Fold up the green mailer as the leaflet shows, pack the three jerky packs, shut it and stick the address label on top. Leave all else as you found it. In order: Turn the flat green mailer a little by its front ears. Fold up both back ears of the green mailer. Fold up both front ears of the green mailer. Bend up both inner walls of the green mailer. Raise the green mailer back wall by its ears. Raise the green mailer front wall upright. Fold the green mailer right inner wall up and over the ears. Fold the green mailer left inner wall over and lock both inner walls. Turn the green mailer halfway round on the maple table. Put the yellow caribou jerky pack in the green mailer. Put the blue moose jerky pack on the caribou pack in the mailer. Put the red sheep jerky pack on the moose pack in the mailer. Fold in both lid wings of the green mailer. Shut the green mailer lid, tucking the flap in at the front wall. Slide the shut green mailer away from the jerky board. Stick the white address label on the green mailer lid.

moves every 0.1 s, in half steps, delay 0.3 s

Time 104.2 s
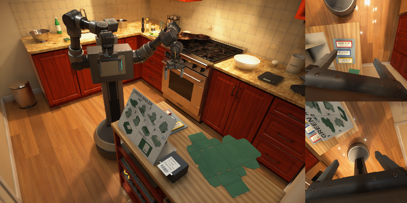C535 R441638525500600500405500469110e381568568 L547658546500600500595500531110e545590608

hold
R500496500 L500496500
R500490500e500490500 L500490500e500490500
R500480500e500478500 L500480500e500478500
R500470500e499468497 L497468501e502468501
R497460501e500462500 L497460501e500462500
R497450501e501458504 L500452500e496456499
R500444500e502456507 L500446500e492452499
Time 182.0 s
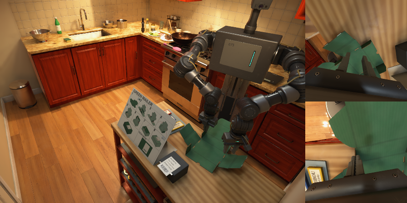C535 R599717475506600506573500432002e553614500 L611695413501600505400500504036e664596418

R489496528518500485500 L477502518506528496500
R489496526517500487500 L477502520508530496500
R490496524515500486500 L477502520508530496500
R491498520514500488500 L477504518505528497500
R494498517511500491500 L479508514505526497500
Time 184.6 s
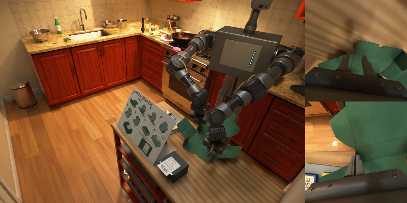C535 R593715488528591530574500433002e543616507 L597715424517597519426500567036e632620447

hold
L500500500
L500500500500500500464
hold
L500500500
hold
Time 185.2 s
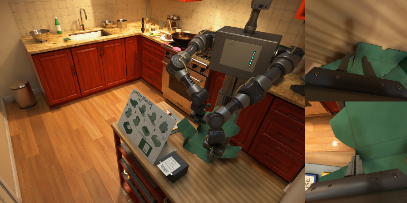C535 R593715488528591531574500433002e543616507 L598720425517597519426500567036e633623448

hold
hold
L502502501
L507506504497498503500
L507502504489500509500
L508498507482502515500
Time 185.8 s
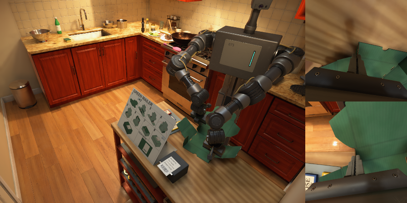C535 R593715488528591531574500433002e543616507 L598720425517597519426500567002e633623448

L508494507475502524500
L510492509472502529500e595484415
L511492512471500531500
L510492514469500532500
L512494514466502533500
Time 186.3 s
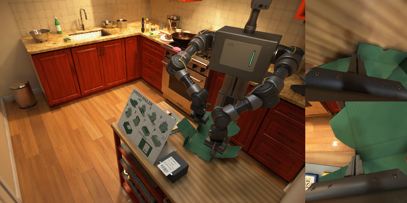C535 R593714488528591531574500433002e544616507 L599719426507600506426501567002e645617433

L513496517464502534500
L513498517466500533500
L514500515467500531500
L514502515467502531500
L512502514472502529500
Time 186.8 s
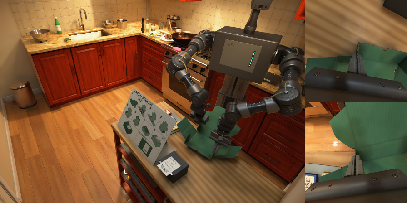C535 R593714488528591532574500433002e544616507 L602717430476593473426501567002e663618421

L510504514475502525500e509526505
L509504511479500520500e496516507
L508504509485500514500e491508508
Le494502504
L501502503497502501500
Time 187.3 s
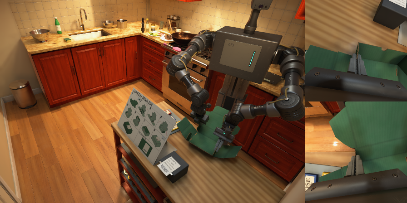C535 R593714488528591531574500433002e544616507 L605717433456576452426500567002e666625421

L501502503
hold
L501502503502500501522
hold
hold
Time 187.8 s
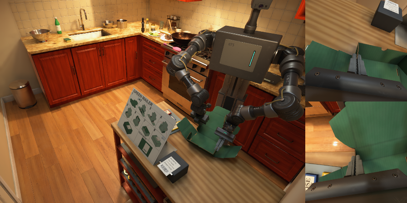C535 R593714488528591531574500433002e544616507 L606718434452569446426500567002e665626422

hold
L498498499501500498500
L501488503507500492500
L504474506515500486500
L510456509523502480500
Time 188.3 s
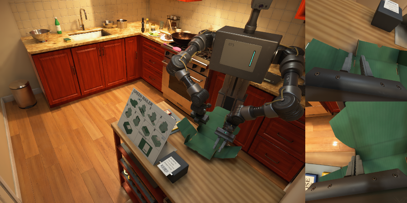C535 R593715488528591531574500433002e543616507 L606718434451569447426500567024e665626422

L515446513527500475500
L511462510518500483500
hold
L500500500
hold
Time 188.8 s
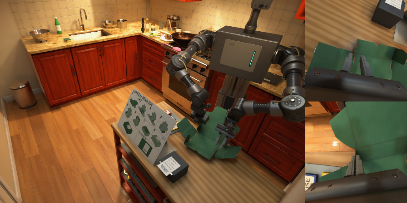C535 R593715488528591531574500433002e543616507 L608710436461582458426499568024e670624419

L500500500501500498500
hold
L506492508509500490476
L520482521525500476500
R498500499506500496500 L534472536539500464500e483440494
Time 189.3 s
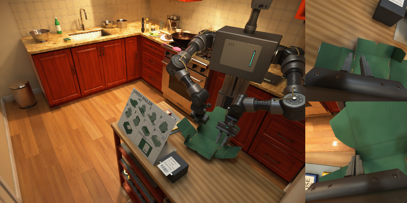C535 R593715488528591531574500433002e543616507 L608708436464585461426500567024e669622419

R495498496512500489500 L544472546545500458500e482426492
R494498494518500485500 L552484555546500456500e480436498
R492500491518500483500 L560506562542500461500e487472502
R490500491520500483500 L555528556535500469500e494510504
R490500491518500485500 L538544538521500480500e498532506
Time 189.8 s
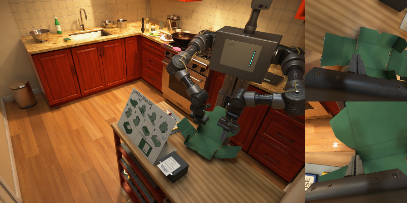C535 R593714487531589534574500433002e544616507 L614703443484597482426500567000e667612418

R492502491516500489500 L520544517512500489500
R494502494514500490500 L506532506
R496502494509500492500 L499518502
L501514503
L503516503
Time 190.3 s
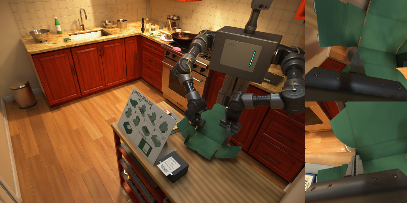C535 R591713485544575549574500433002e556619500 L625711454507599508426500567000e665614419

hold
hold
R499504497501500498522
hold
R500502500
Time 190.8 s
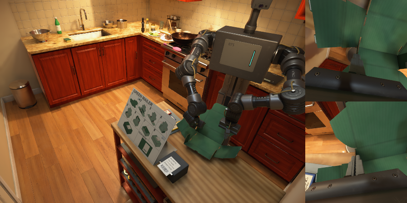C535 R590713485546574550574500433002e557620499 L625711454506600507426500567000e665614419

hold
R499498497499500502500
R495492496490500511500
R490478491478500522500
R486452485461500536500
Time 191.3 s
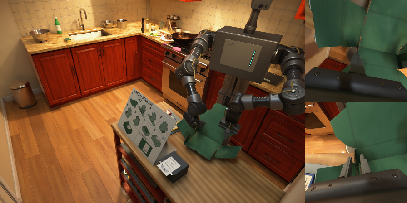C535 R591714485546573550574499433024e557620499 L625711454506600507426500567000e665614419

R482434479452504545500
R466444464465526541500
R451468450486552531500
R437486442498568527500
R431490440502574526500
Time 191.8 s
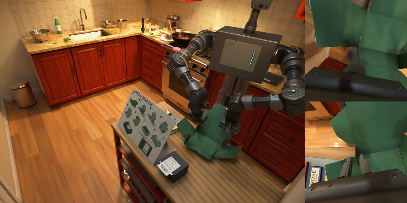C535 R588705482527592530573501432024e542609507 L625711454506600507426500567000e665614419

R443494448506576521500 L496516494
R459498457511578518500 L492518491
R475506469515576513500e525504483 L489518488501500498500
R482512471516578509500e528496478 L487520487503500497500
R482514471516578509500e530502480 L485522487506500494500
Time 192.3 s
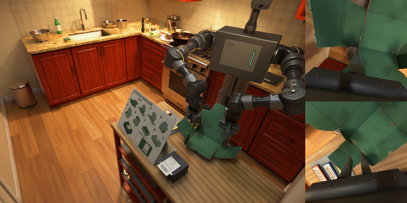C535 R574700469514598514523510403024e540605508 L625711454506600508426500567000e665614419

R483512474516576509500e529512476 L485522487509500492500
R486510479515566507500e526510483 L487524489506500494500
R489508484511550506500 L489524490506500496500
R495504490506528502500 L490526491506500496500
R497502495502510501500 L492528491506500496500
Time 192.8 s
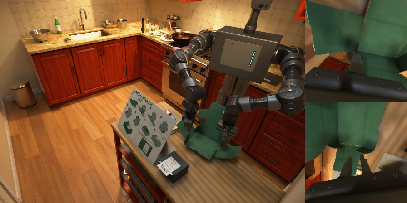C535 R568702462515597518455523414024e547606503 L621713450509599511426500567000e662614420

L497526495503500497500
hold
R500500500500500500500 L507520504
hold
hold
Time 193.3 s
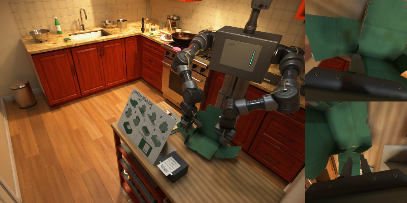C535 R567703460518597519435526428024e549608501 L617714448513598515426499567000e658615423

hold
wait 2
R501502498
R501502496
hold
hold
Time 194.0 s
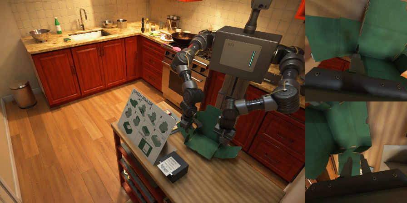C535 R567703460518597519435526428024e549608502 L617714448513598515426499567000e658615423

hold
R501500498500500500476
hold
hold
hold
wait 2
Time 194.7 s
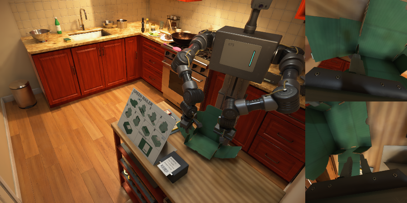C535 R567703460518597519435526428016e550608501 L617714448513598515426499567000e658615423

R501508496500498500500
R502522488500494500500
R502532486
R503534490
R501528496
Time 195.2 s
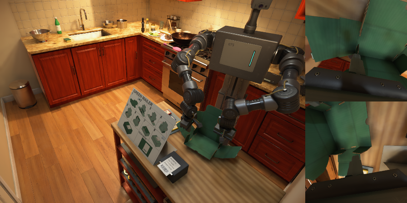C535 R567703459517597519436525428000e550608501 L617714448513598515426499567000e658615423

R498522499
R500516500 L510520503501498498500
R504508501499498502500 L512522502501494498500
R508506507 L513524500
R513508513497500503500 L511524499
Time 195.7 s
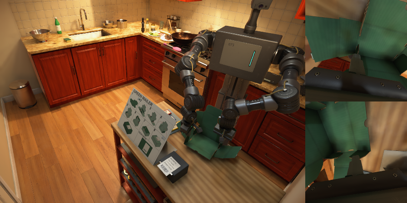C535 R567710458517597519437526427000e556614499 L617714448513598515426499567000e658615423

R516510516494500504500 L508526501
R519512519494500504500 L508526502499500497500
R520514521494500504500 L508526502
R522518522494500504500
R520520521492500504500
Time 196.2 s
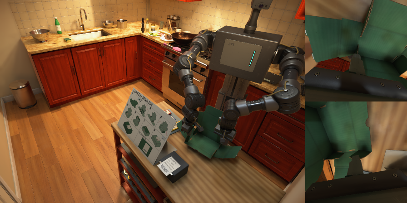C535 R569711460514598517437522426000e552613501 L617714447512598516424499565000e659616422

R519520519492500506500
R519522519492500506500
R519524519491500508500
R517526518489500507500
R516526516489500507500
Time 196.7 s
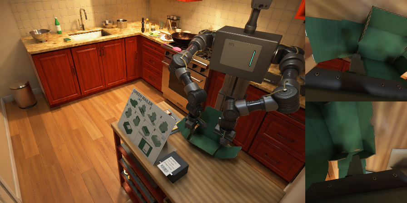C535 R574711465509599511436514424000e545614505 L617715446513598516424500565000e659616423

R514528515489500507500
R513528513492500506500e501516503
R508524509e502510501
R503518505497500501500
hold
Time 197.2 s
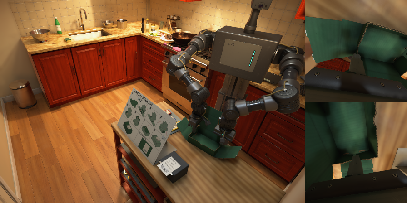C535 R579715470502600502435503424000e543617508 L617715446513598515424500565000e659616423

R501514504
hold
hold
hold
L504496499500500500540
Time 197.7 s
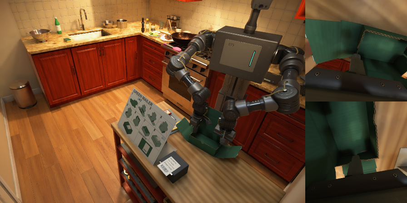C535 R580717471500600499435499424000e543617508 L617715446513598516424500565000e659616423

L501472496499494497540
R499514502 L499460489496472492540e497472495
L504462489492446485529e497464497
L510476489491430482500e495472496
L510484489490424480500e494476500
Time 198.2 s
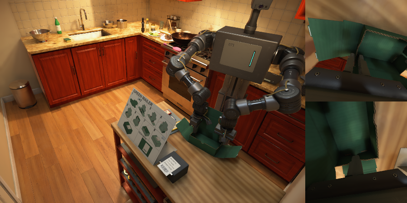C535 R580717471500600499435499424000e543617508 L618711446514598516421501562022e659615422

L511486487490422478500e500486500
L510486489490420478500e498484499
L513488492490420478500e503488497
L512488489490420478500e503482497
L514490488490420478500e506490494
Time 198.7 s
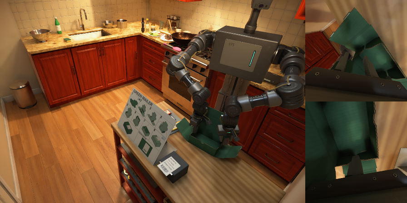C535 R580717471500600499435499424000e543617508 L620705443519596519402519502043e659608421

L514490488489422475500e503490497
L516492489488422473500e503492499
L518494489488424471500e500492500
L520496490489424469500e500496500
L520498490487424468500e498498499
